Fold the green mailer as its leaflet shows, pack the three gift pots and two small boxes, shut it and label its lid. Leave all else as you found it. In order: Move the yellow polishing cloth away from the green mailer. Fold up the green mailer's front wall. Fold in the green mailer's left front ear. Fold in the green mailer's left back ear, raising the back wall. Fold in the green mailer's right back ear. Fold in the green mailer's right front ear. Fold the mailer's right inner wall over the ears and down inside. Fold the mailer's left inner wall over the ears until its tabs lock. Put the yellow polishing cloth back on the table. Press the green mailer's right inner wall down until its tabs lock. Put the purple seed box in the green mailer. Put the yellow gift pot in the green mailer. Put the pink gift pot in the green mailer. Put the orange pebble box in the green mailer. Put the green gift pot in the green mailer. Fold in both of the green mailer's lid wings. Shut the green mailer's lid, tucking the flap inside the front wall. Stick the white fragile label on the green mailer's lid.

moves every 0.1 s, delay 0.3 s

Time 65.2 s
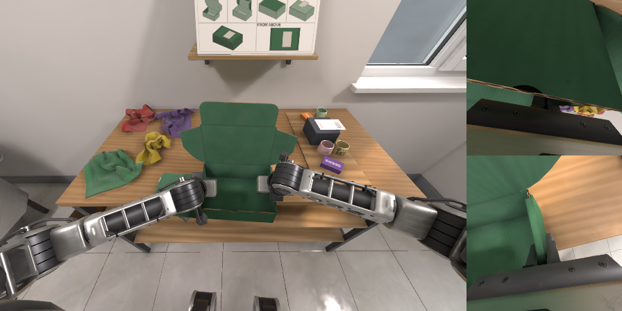C546 R533628325503592539600500493010e596574271 L475625332500575566400500501010e408587269 E504547

L521484507493507500519e513494521
L529494508487504501500e528498528
L534503508484501501505e539501528
L536506509486500501500
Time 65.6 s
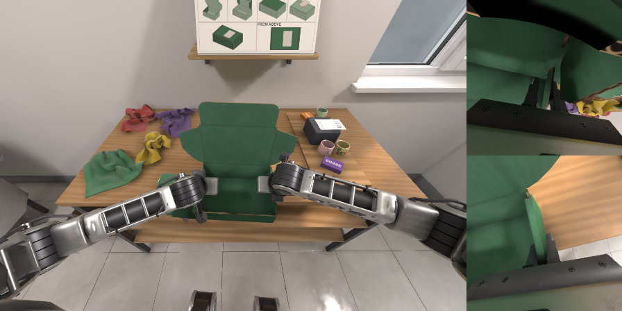C546 R533628324503592540600500493009e596574271 L479622333505579561400500507040e410585273 E504547

L528505507490500500500
L513502504
R500504502501500500500 L492492498498500500500
L471477490497500500500
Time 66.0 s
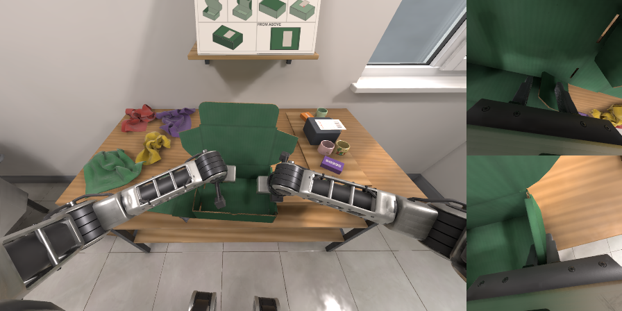C546 R533628324503592540600500492009e596574271 L493623336503590544400500508045e426586282 E504547

L459466485494501500475
L457461482492501500500
L457469481491506499500
L457485480489513497500
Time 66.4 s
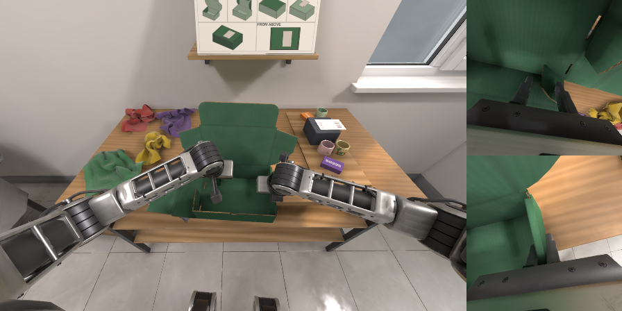C546 R533628325503592540600500492009e596574271 L483615332504592540400500508040e418583282 E504547

L457500481489519495480e449477473
L457509481490523492500e448474465
L457514481492524490500
L458516481495522488500
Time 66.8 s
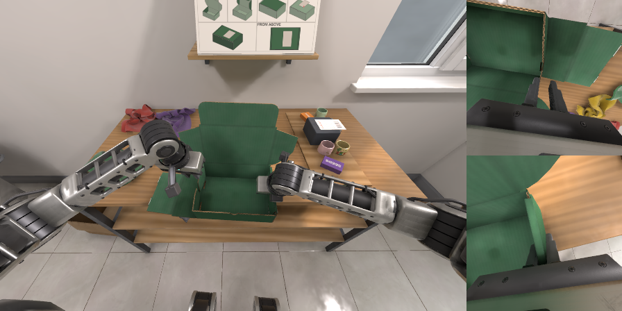C546 R533628324503592540600500493009e596574271 L465607324513596525403507525000e399575275 E504547

L459515481499520486500
L459513480503519484500
L461512482507516484500
L465512486509511485500
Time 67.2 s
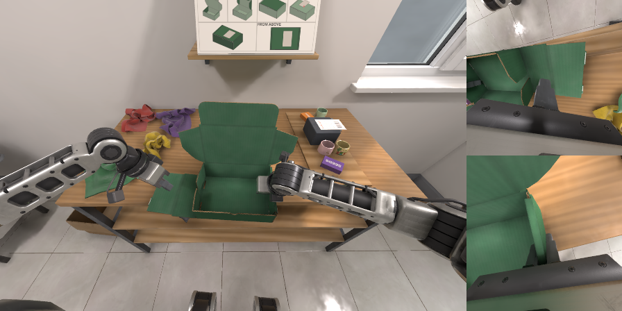C546 R533628324503592540600500493009e596574271 L445614315538592509422527556000e380561257 E504547

L468514489510508486500
L470518493512506486500
L471523496514503485500e499500489
L475521498513501487500e502521484
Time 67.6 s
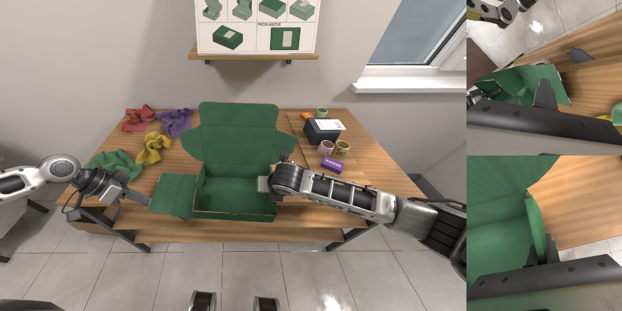C546 R533628325503592540600500493009e596574271 L431618310557582512437534570000e371541246 E504547

L486512498
L497503499
hold
L501501500500500500500
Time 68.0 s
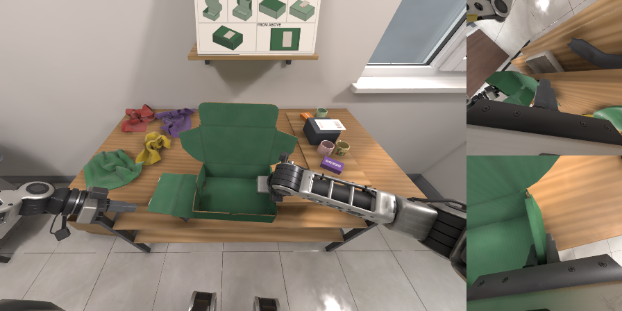C546 R533629325503592540600500493009e596574271 L421626309570568522444532577000e371544241 E504547

hold
hold
L507515502500499494500
L516530503501497489500
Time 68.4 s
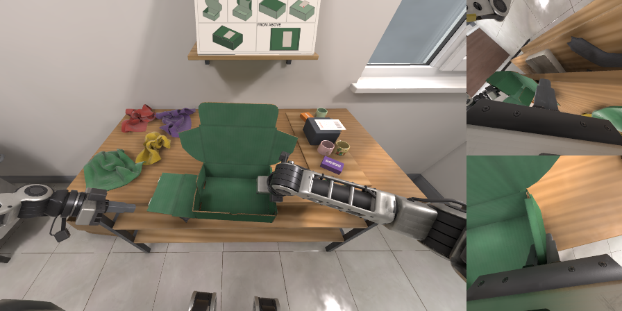C546 R533629324503592540600500493009e596574271 L421626309570568522445532577000e371544241 E504547

L525533503501497488500
L528525504500498491500
L531514503500499495500
L531503502499499497500
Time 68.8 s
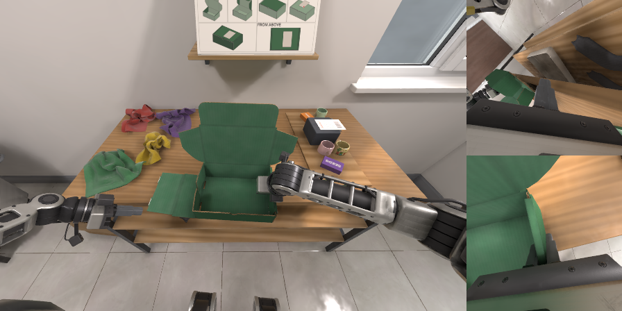C546 R533629324503592540600500493009e596574270 L427636309577559525447538576000e377562237 E504547

L522486502497497498500e495492502
L510472505495496498500e488478504
L505470515494494498500
L506474528493492498500
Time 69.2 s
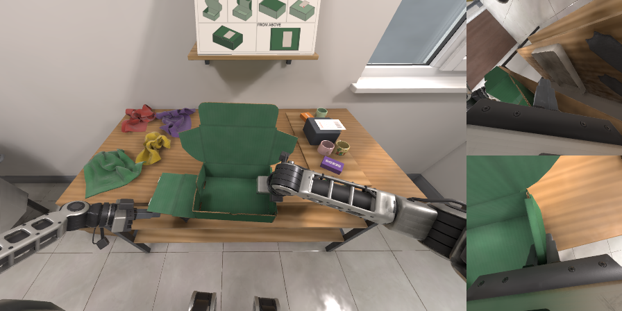C546 R533628324503592540600500493009e596574271 L439637310580554526447543573000e380567238 E504547

L508479535491492498500
L510479536491492498500
L516474523490492498500
L522469508488492498500
